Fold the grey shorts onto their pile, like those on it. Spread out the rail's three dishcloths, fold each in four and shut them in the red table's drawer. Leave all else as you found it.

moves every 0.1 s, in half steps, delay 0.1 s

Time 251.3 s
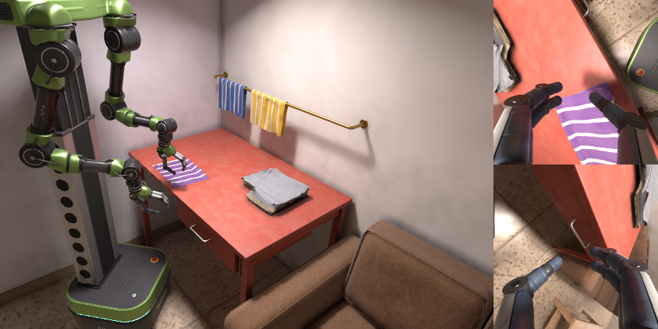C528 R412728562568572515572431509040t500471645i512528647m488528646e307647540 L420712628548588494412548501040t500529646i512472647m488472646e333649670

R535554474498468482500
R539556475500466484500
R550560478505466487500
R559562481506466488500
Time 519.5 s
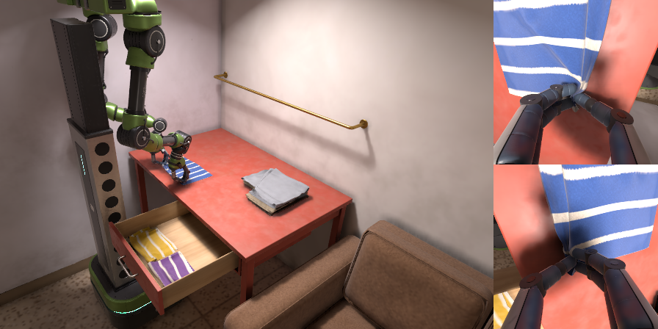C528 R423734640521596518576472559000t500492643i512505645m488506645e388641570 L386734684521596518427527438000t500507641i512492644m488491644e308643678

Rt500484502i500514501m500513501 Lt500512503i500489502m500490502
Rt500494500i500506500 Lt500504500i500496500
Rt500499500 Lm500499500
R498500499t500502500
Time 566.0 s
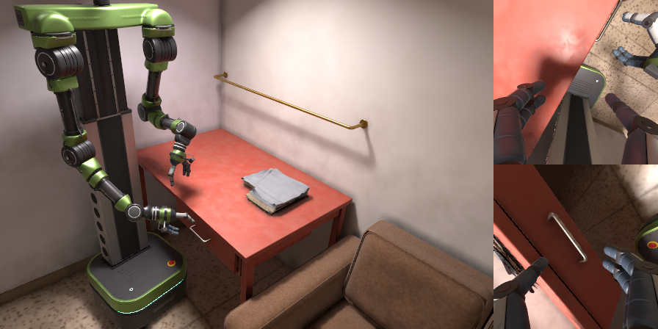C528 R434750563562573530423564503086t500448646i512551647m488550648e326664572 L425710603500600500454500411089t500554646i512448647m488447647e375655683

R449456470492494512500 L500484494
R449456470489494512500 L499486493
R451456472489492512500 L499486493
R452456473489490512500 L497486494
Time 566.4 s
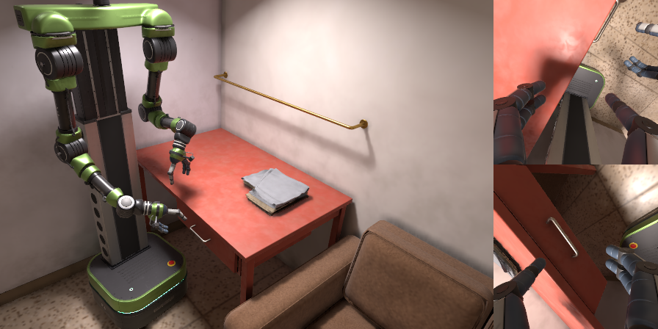C528 R424741556554580528418557496090t500446645i512553647m488553647e315662579 L425707602500600500454500411089t500554646i512448647m488447647e377655682

R452456473489490512500 L497486494
R452456473489490512500 L497486494
R452454473489490512500 L499484493
R452454473489490512500 L500484494
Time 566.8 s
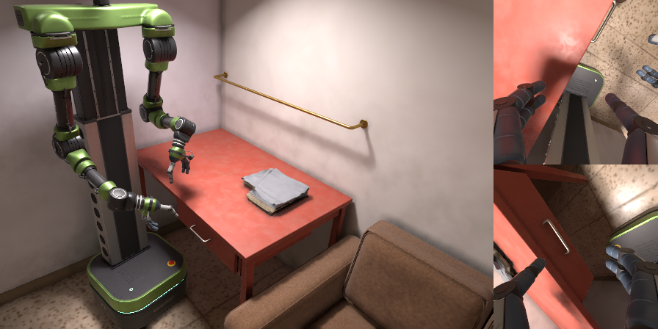C528 R415734552546585525414550488090t500446645i512553647m488553647e311661585 L425704601500600500454500411089t500554646i512448647m488447647e378656682

R452452476489490512500 L500486494
R452452476489490512500 L497486494
R456454478489490512500 L497486494
R459456481491490511500 L497488494
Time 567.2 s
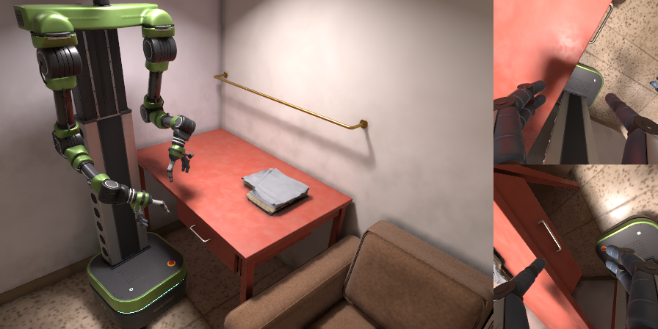C528 R407726547540589522412544480090t500446645i512553647m488553647e310660589 L425702600500600500454500411089t500554646i512448647m488447647e379656682

R464460484492490509500 L499490496
R468464485492492509500 L500490497
R474472489494494508500 L500492497
R478476490495496507500 L500492497
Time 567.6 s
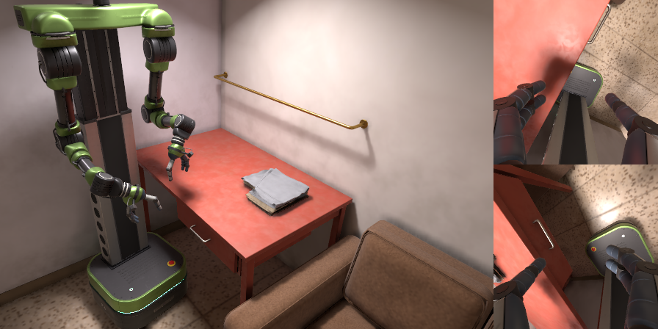C528 R400718544532593519411537472090t500446645i512553647m488553647e310659593 L425700599500600500454500411089t500554646i512448647m488447647e380657681

R483482493
R488486495497498503500 L499496499
R493492498499498501500
hold
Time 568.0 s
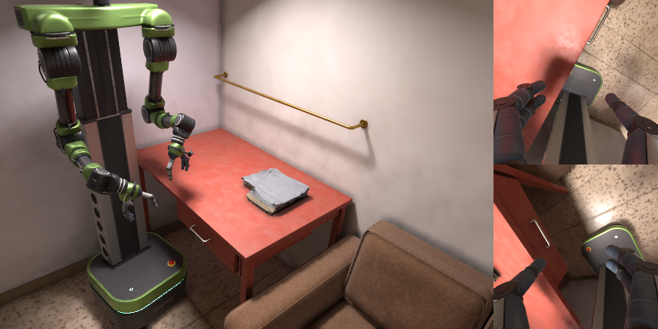C528 R397716542530594518411534471090t500446645i512553647m488553647e310659593 L425699599500600500454500411089t500554646i512448647m488447647e380657681

hold
hold
hold
hold
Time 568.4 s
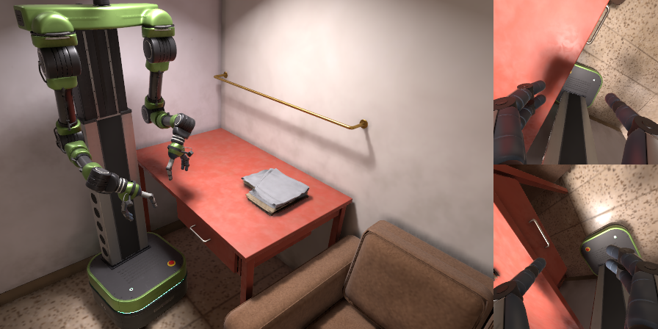C528 R397715542529594518411534470090t500446645i512553647m488553647e310659593 L425699598500600500454500411089t500554646i512448647m488447647e380657681

hold
hold
hold
hold
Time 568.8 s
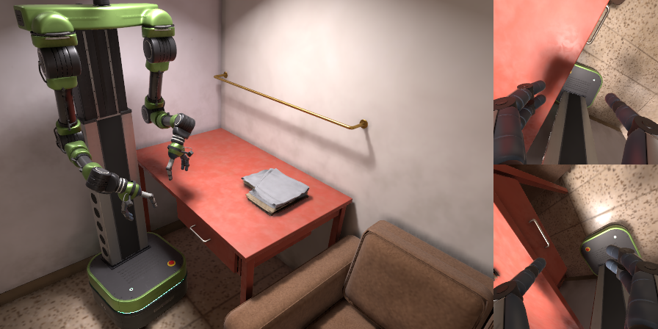C528 R397715542529594518411534470090t500446645i512553647m488553647e310659593 L425699598500600500454500411089t500554646i512448647m488447647e380657681

done
